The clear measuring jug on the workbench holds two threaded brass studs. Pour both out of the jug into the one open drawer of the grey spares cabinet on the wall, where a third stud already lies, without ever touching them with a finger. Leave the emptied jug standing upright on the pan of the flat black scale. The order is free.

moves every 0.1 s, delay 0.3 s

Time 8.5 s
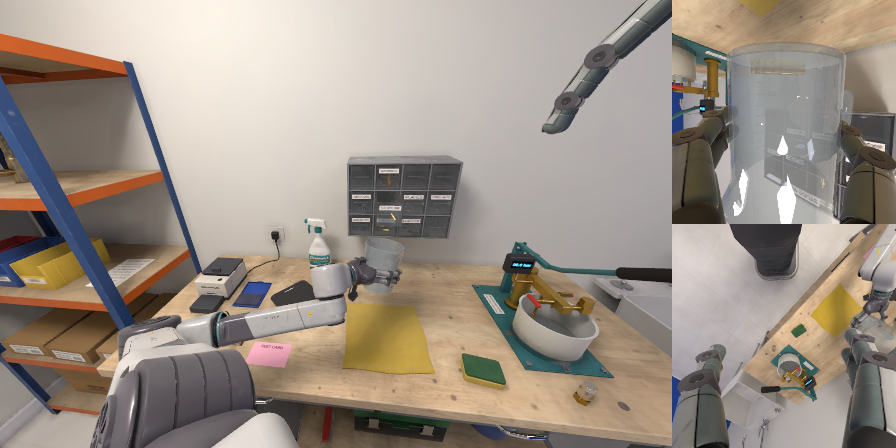C524 R568500299500600500439500579126t500425646i512574647m488574647e560487215 L531603398565535568429497570104t500562647i512441648m488441648e405599329

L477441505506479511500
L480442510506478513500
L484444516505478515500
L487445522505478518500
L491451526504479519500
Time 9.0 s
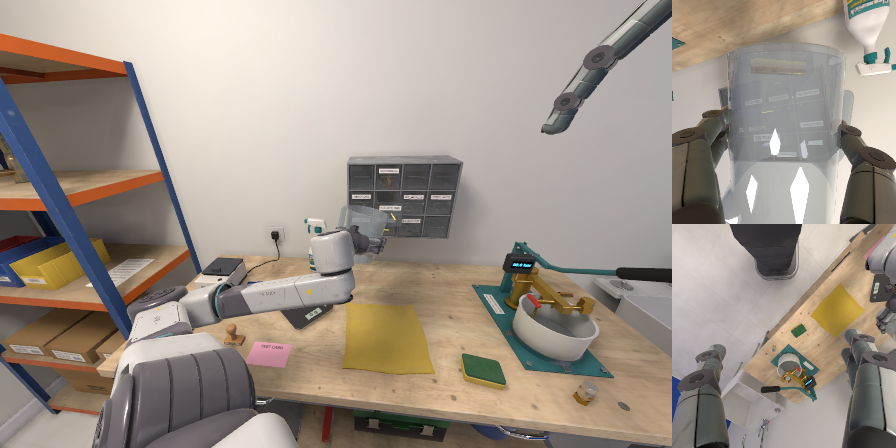C524 R568500299500600500439500579126t500425646i512574647m488574647e560487215 L516574398532533589411479540104t500562647i512441648m488441648e408589339

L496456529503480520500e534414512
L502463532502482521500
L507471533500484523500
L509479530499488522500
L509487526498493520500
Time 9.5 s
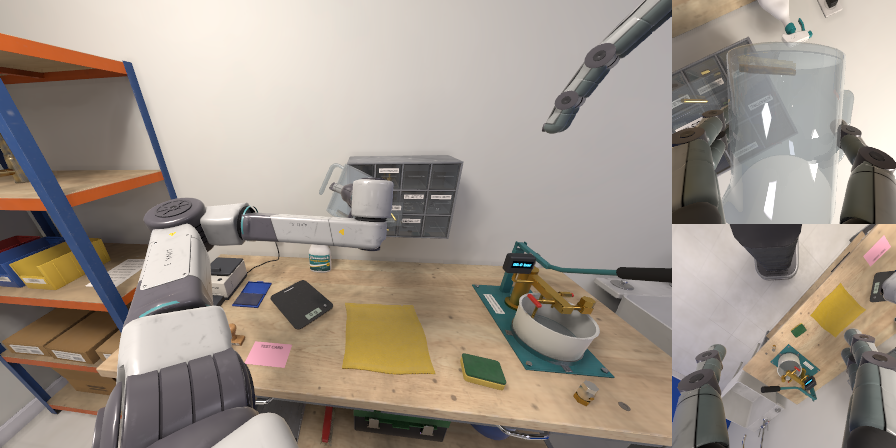C524 R568500299500600500439500579126t500425646i512574647m488574647e560487215 L511549412485529595416446503104t500562647i512441648m488441648e422545353

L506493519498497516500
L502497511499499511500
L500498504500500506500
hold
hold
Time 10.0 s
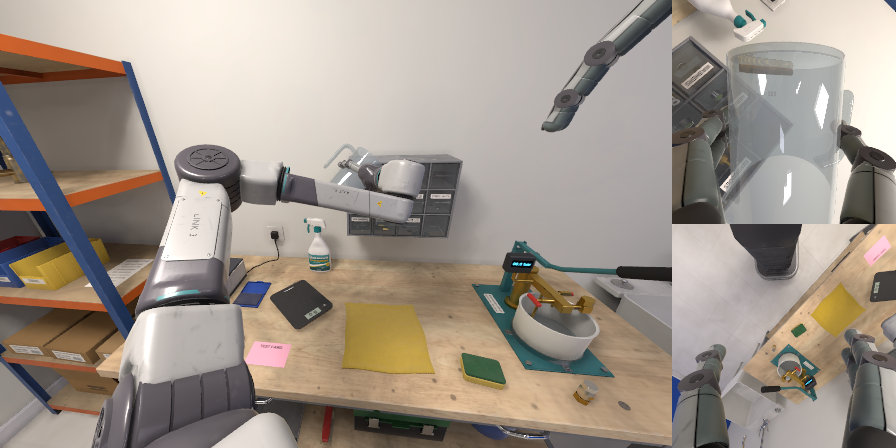C524 R568500299500600500439500579126t500425646i512574647m488574647e559487214 L514542426461521590440420493104t500562647i512441648m488440648e442522352

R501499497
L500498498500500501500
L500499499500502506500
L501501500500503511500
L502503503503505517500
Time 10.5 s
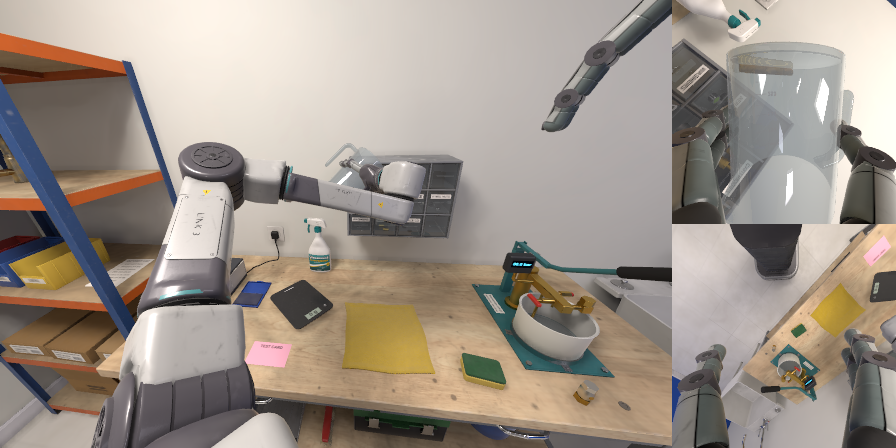C524 R568500299500600500439500579126t500425646i512574647m488574647e560487214 L515542427461519590443418493104t500562647i512441648m488440648e444521353

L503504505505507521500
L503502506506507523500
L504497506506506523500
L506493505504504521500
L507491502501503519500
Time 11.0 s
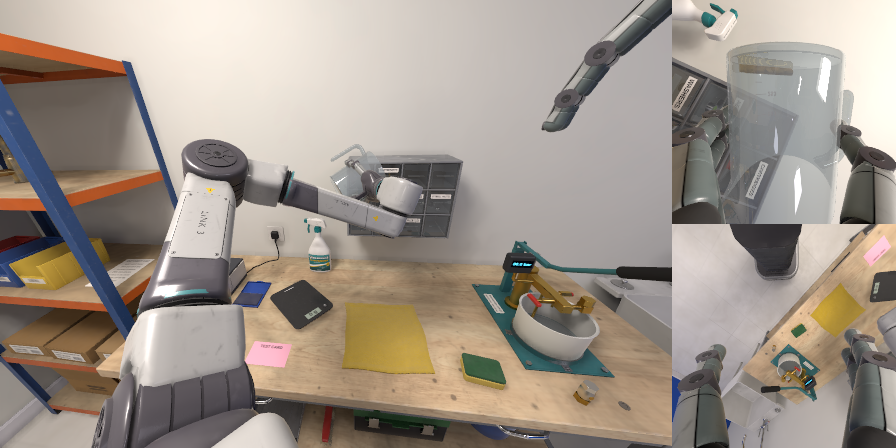C524 R568500299500600500439500579126t500425646i512574647m488574647e560487214 L516544430465505594467406493104t500562647i512441648m488440648e445520352

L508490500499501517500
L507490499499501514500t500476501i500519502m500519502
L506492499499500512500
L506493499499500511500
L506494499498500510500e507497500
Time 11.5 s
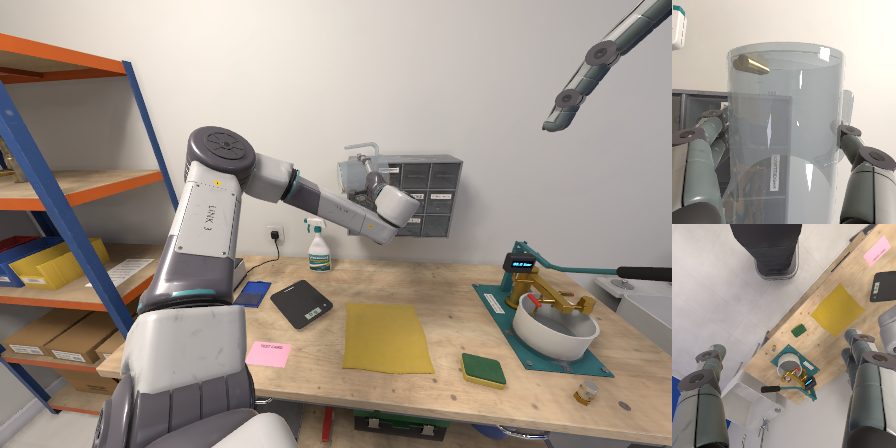C524 R568500299500600500439500579126t500425646i512574647m488574647e560487214 L520540432472490595502401490104t500562647i512441648m488440648e449515350

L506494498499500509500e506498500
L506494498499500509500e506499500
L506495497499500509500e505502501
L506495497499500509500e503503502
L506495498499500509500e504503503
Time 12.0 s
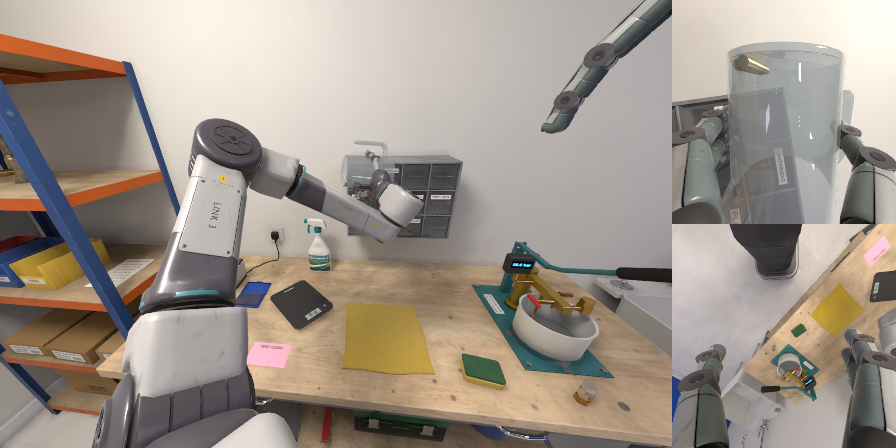C524 R568500299500600500439500579126t500425646i512574647m488574647e560487214 L523538433474487596521403492104t500562647i512441648m488440648e452512349

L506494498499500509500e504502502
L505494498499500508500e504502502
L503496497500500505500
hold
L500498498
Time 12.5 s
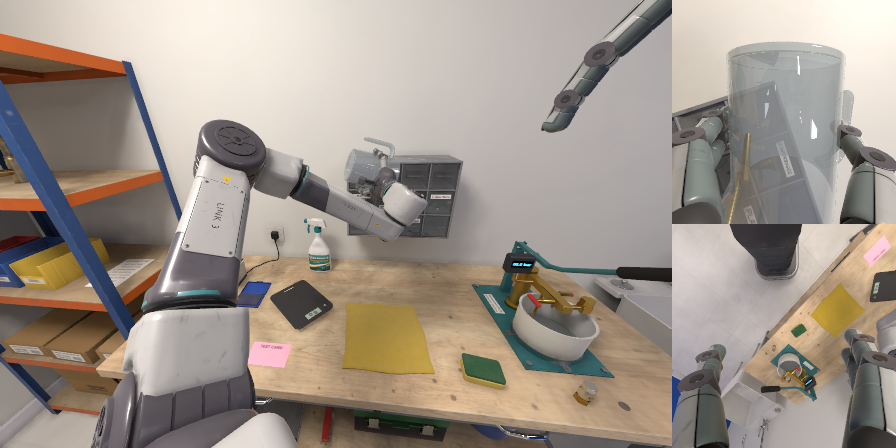C524 R568500299500600500439500579126t500425646i512574647m488574647e560487214 L527536433476485596537407494104t500562647i512441648m488440648e454513349

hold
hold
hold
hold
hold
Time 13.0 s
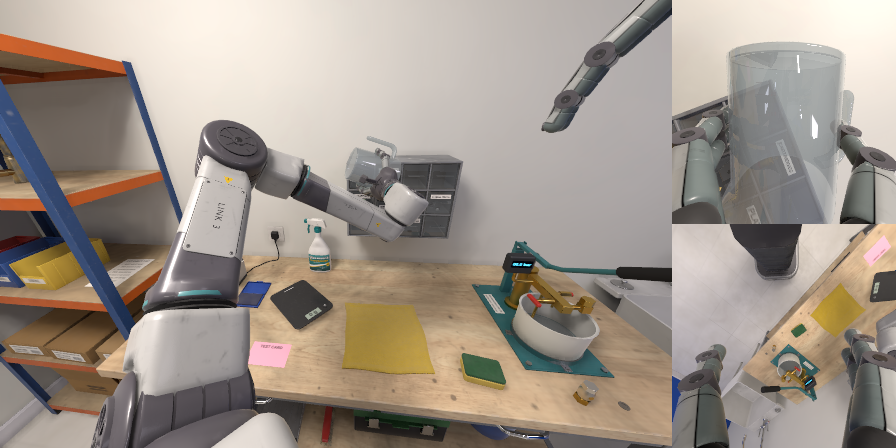C524 R568500299500600500439500579126t500425646i512574647m488574647e560487214 L527536433477484596540409494104t500562647i512441648m488440648e454513349

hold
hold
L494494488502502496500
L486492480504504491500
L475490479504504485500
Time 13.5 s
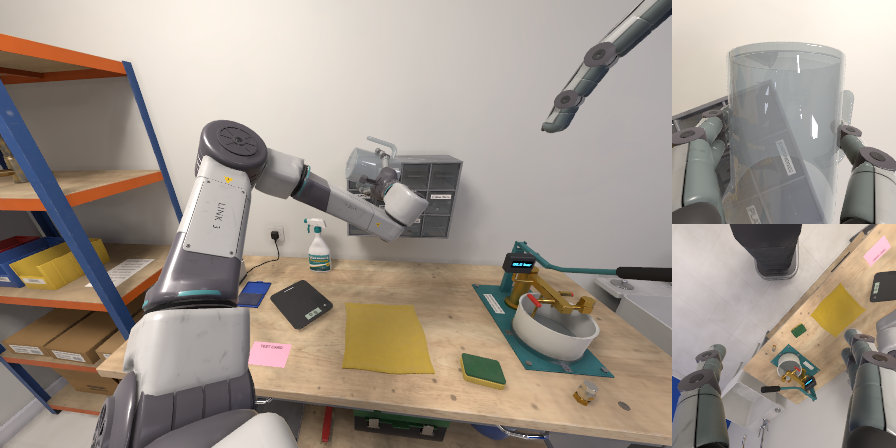C524 R568500299500600500439500579126t500425646i512574647m488574647e560487214 L527536433477484596540409494104t500562647i512441648m488440648e454513349

L468492483503504480500t500477501i500519501
L467498487503506475500
L469505492502506473500
L472512495501506472500
L475516496501507473500
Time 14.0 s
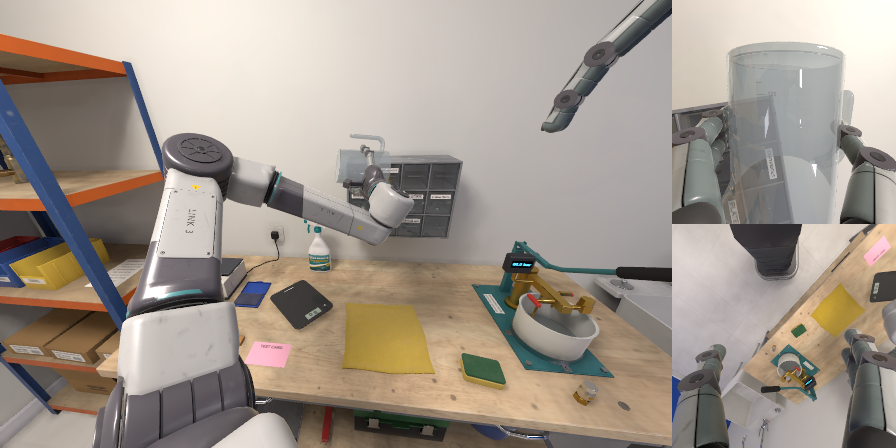C524 R568500299500600500439500579126t500425646i512574647m488574647e560487215 L516533425480485597515402487104t500562647i512441648m488440648e440517349

L481516497501506478500
L487513497500504484500t500478501i500518501m500518501e481555502
L490511497500503488500
L492512497500503488500e497582500
L490519498499505484500t500478502i500517502m500516502e501589491
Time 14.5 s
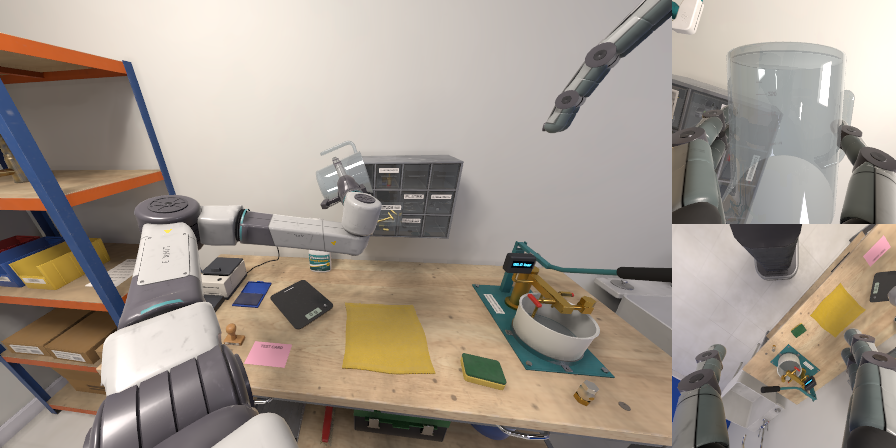C524 R568500299500600500439500579126t500425646i512574647m488574647e560487214 L504541423486492599468406488104t500562647i512442648m488441648e419543351

L483529499499506478500t500480502i500516502m500515502e497589476
L478538499498507474500t500481502i500515502m500514502e495584463
L478541498497508473500e494572456
L478546498496508473500
L480549498495509474500
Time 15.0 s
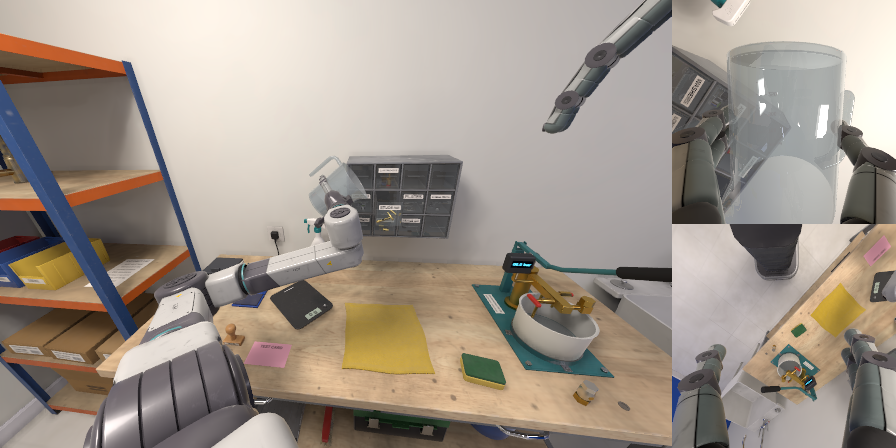C524 R568500299500600500439500579126t500425646i512574647m488574647e560487214 L498554423494499600439421495104t500562646i512442648m488441647e416586347

L479553498494509475500
L478557498493509475500
L477559498493509477500
L476558498493510480500
L474556497494509484500
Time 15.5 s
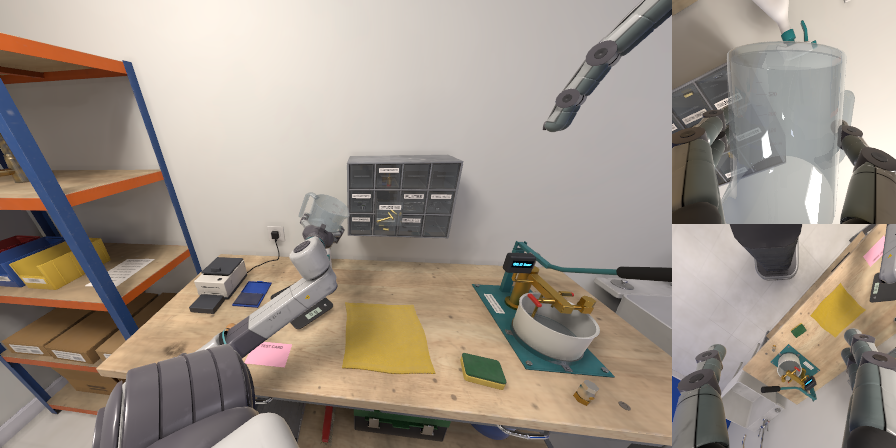C524 R568500299500600500439500579126t500425646i512574647m488574647e560487215 L487581424512508599410459514104t500562646i512442648m488441647e413619319

L473555497494509486500
L470555497495508490500
L468553498498508495500
L467550497499507498500
L468543497500505500500
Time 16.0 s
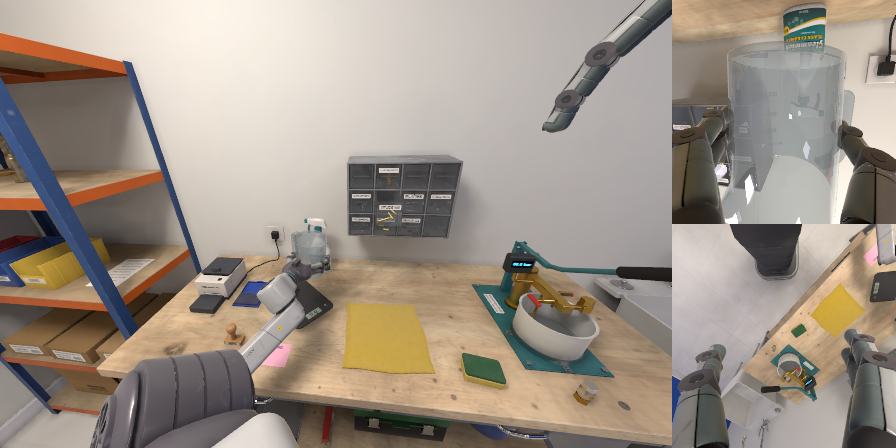C524 R568500299500600500439500579126t500425646i512574647m488574647e560487215 L473613423532514594406493533104t500562646i512442648m488441647e410628290

L475534497500503500500
L484526498
L492516498
hold
L500499498
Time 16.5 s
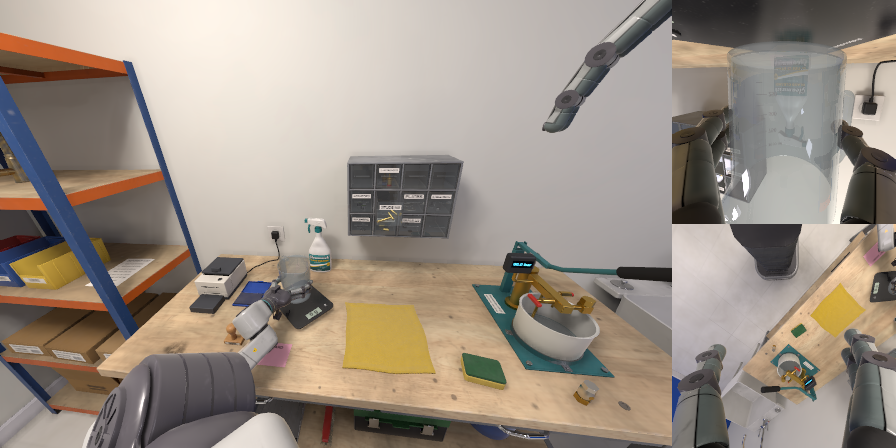C524 R569500299500600500439500579126t500425646i512574647m488574647e560487215 L458637423541514590409497542104t500562646i512442648m488441647e406625279

hold
hold
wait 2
L501497500
hold
hold
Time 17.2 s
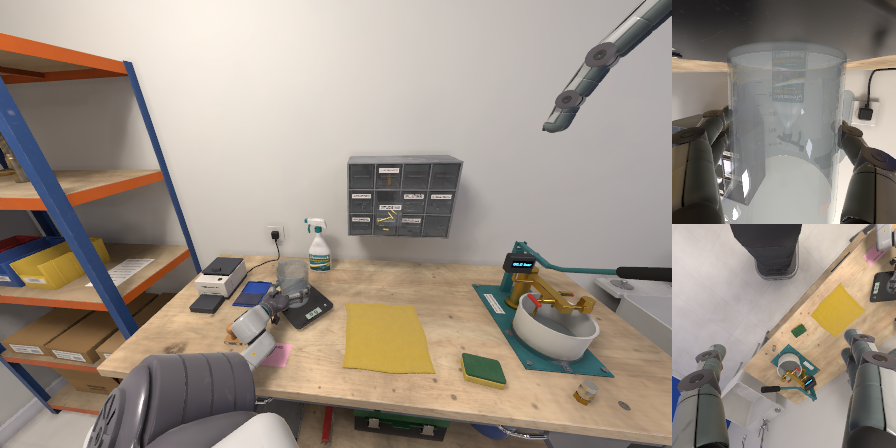C524 R569500299500600500439500579126t500425646i512574647m488574647e560487215 L457641423541515590409497542104t500562646i512442648m488441647e407626278

hold
L499499498
L500501498
L500502499
L500502499
L500502499
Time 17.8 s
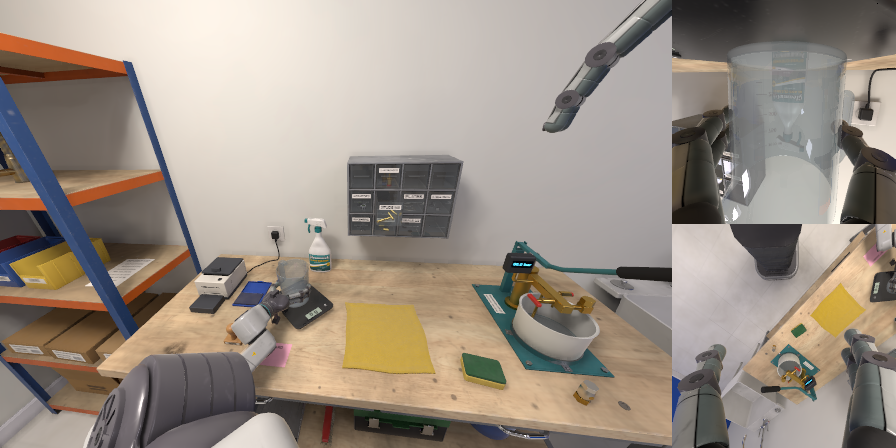C524 R569500299500600500439500579126t500425646i512574647m488574647e560487215 L457641423541515590409497542104t500562646i512442648m488441647e407626279

L500502498
L500498498
hold
hold
L499498499
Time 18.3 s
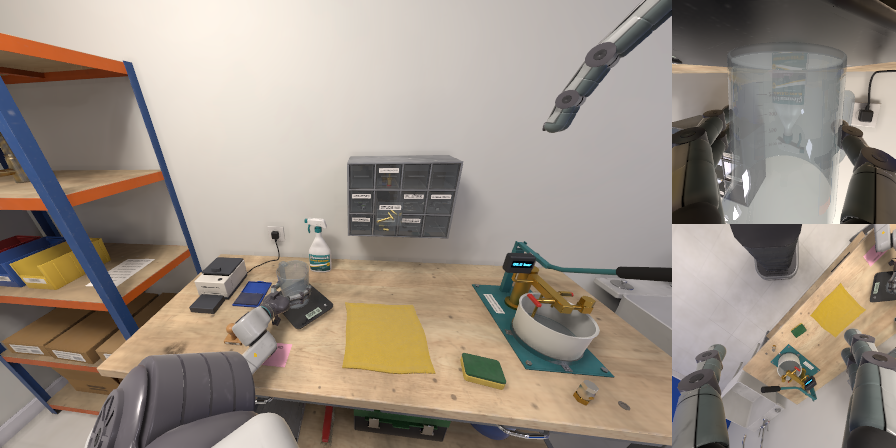C524 R569500299500600500439500579126t500425646i512574647m488574647e560487215 L457642423541514590409496542104t500563646i512442648m488441648e408627279

hold
hold
Lt500483502i500514501m500514502
Lt500492501i500506501m500506501
Lt500501500i500499500m500499500
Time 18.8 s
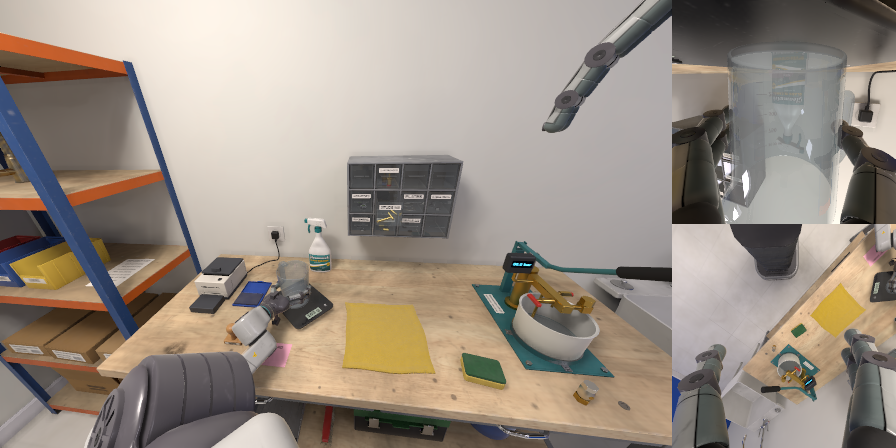C524 R569500299500600500439500579126t500425646i512574647m488574647e560487215 L457642423541515590409496542104t500562646i512442648m488441647e408627279

hold
Lt500501500i500498500m500498500
Lt500501500i500498500m500498500
Lt500503500i500496500m500496500
Lt500505500i500494500m500494500
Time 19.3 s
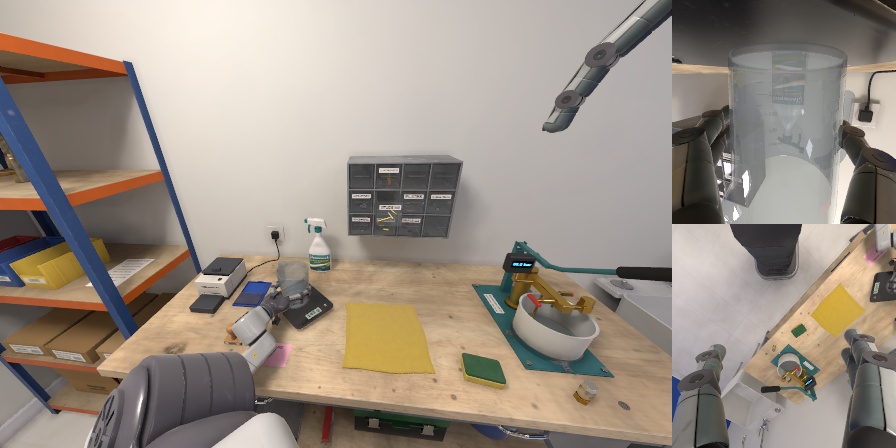C524 R569500299500600500439500579126t500425646i512574647m488574647e560487215 L457642423541515590409496542108t500565646i512440648m488439647e408627279

Li500495499
Lt500502500i500497499
Li500498499
L498498495t500505499i500493499m500494499
L496497489
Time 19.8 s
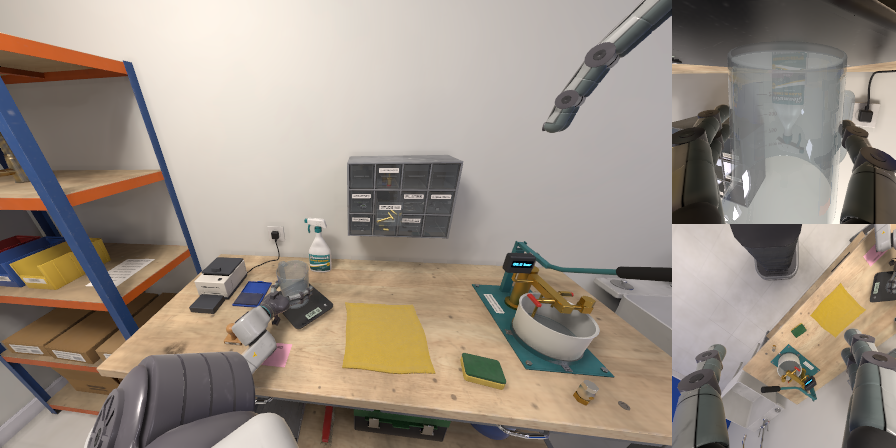C524 R569500299500600500439500579126t500425646i512574647m488574647e560487215 L457642423541515590409497542120t500570646i512434648m488432647e408627279

L491493479t500504500
L487490468i500498500
L484486461
L482480460
L483477461
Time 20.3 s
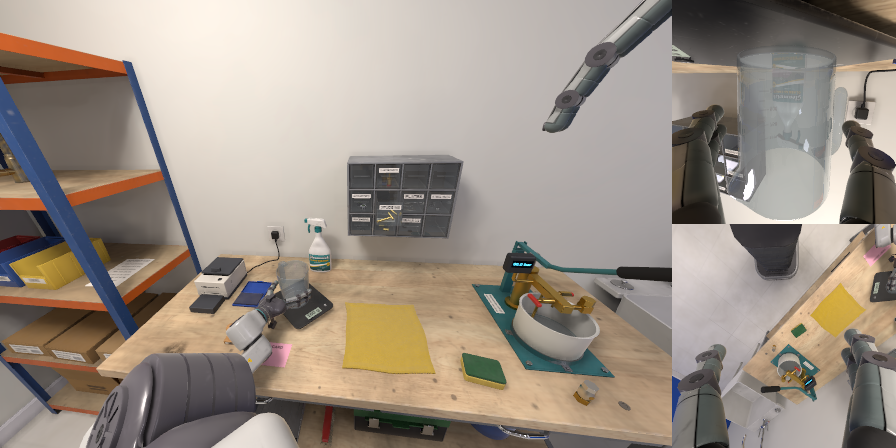C524 R569500299500600500439500579126t500425646i512574647m488574647e560487215 L454641417541515590409497542126t500575645i512427646m488426646e406625274

L486476466
L491482478501501500500
L496491491
hold
hold
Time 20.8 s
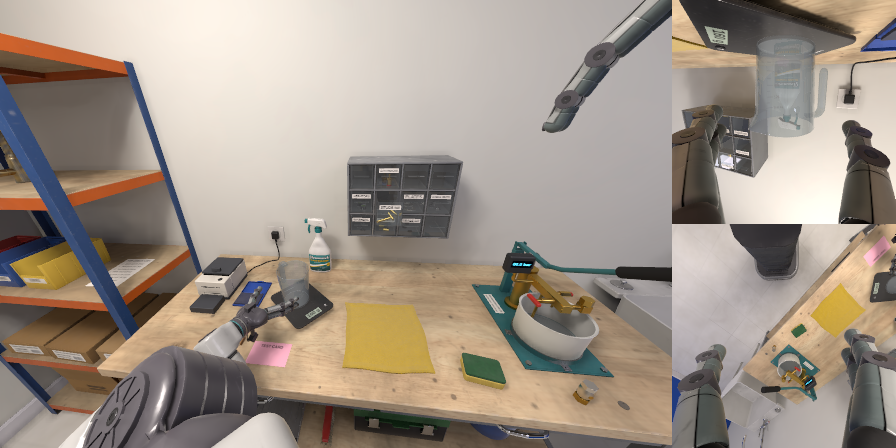C524 R568500299500600500439500579126t500425646i512574647m488574647e560487216 L445631398541515590409496542126t500575646i512426647m488426646e400614255

L501499499
hold
hold
L500500498
L500500498
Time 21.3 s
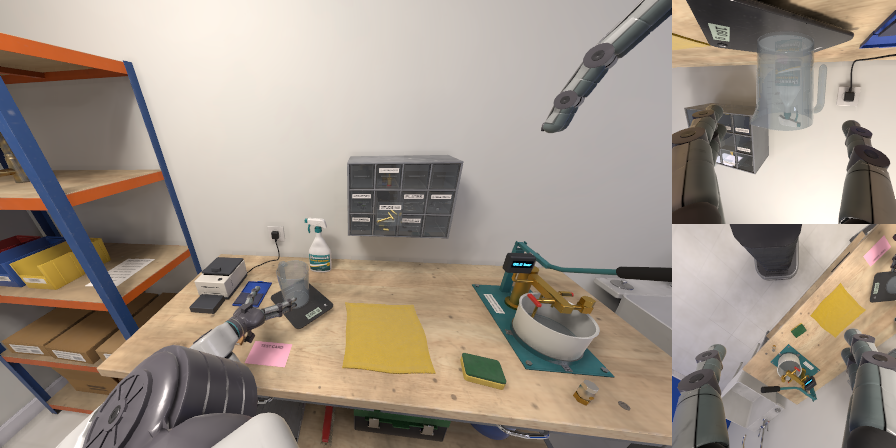C524 R568500300500600500439500579126t500425646i512574647m488574647e560487216 L445630397541514590410496542126t500575646i512426647m488426646e399612253

hold
hold
hold
hold
hold
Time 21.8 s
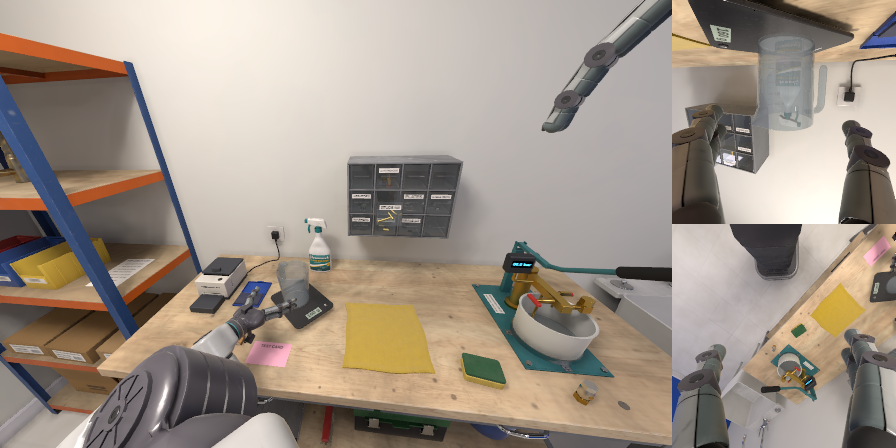C524 R568500299500600500439500579126t500425646i512574647m488574647e560487216 L445631397542514590410496542126t500575646i512426647m488426646e399612252

hold
hold
hold
hold
hold
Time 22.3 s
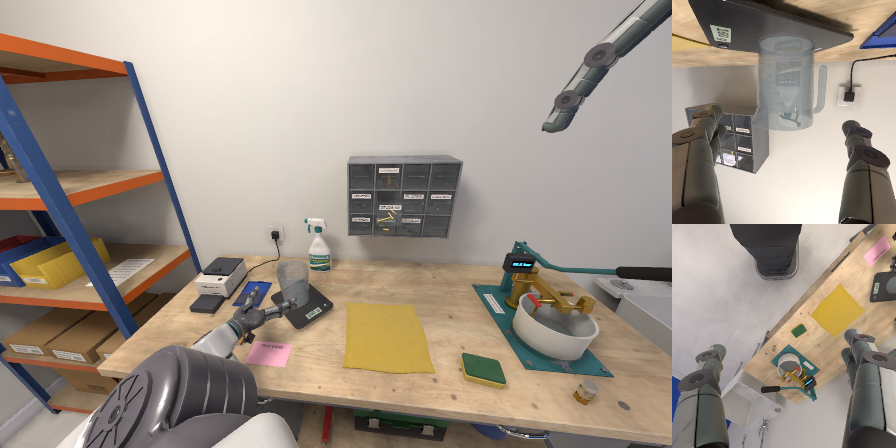C524 R568500299500600500439500579126t500425646i512574647m488574647e560487216 L445631397542514590410496542126t500575646i512426647m488426646e399612252

done
